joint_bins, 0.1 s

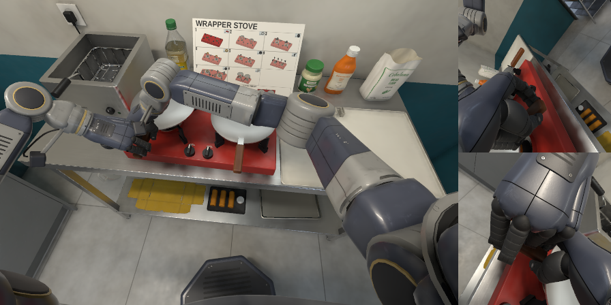R joints -7 73 -73 61 68 -64 -8, 504 176 158, 1 -11 -99, 32 94 -10, 1, tips 12 45 121, 22 64 124, 8 58 122, -10 42 56, -22 42 51. L joints 64 64 -77 90 106 -85 -91, 448 207 175, 22 -17 -96, 33 94 -9, 17, tips 13 -34 123, 18 -66 125, 4 -65 125, -11 -43 56, -22 -42 51. Torso joints 717. Base. Head -7 57. Camera 105 -5 664, 53 -7 -84, -12 -99 0

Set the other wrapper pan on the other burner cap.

128 126 129 127 129 130 124 1 128 128 128 128 128 128 128 128 128 128 128 128 128 128 128 127 129 127 128 126 128 130 5 128 128 128 128 128 128 128 128 128 128 128 128 128 128 128 128 128 128 128 128 128
